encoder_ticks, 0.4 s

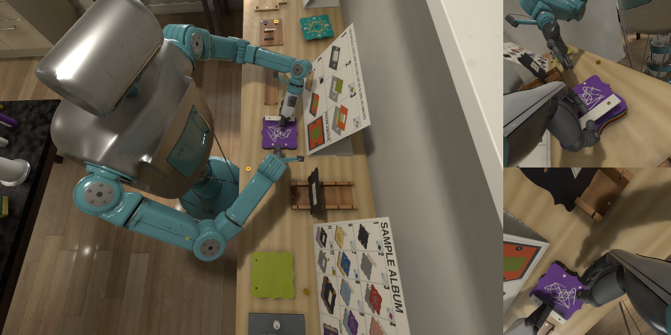R joints 59 10 -67 93 -113 79 -31, 409 121 912, -18 89 -41, 8 -40 -91, 14, tips 15 32 125, 21 61 125, 4 61 125. L joints 18 45 -10 99 86 -91 -53, 372 287 849, -24 -7 -97, -26 97 -1, 9, tips 18 -30 107, 18 -62 108, 6 -45 62. Torso joints 315. Base. Camera 472 -216 1718, -16 28 -95, 94 32 -6
2716,2156,1289,3101,759,2950,1695,14,15,32,125,21,61,125,4,61,125,2249,2562,1931,3172,3025,1014,1445,9,18,-30,107,18,-62,108,6,-45,62,315,0,0,2048

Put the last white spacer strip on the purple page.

2715,2157,1289,3101,759,2949,1695,13,15,32,125,21,61,125,5,61,125,2246,2558,1927,3164,3018,1020,1436,0,18,-35,105,19,-55,105,6,-45,62,315,0,0,2048
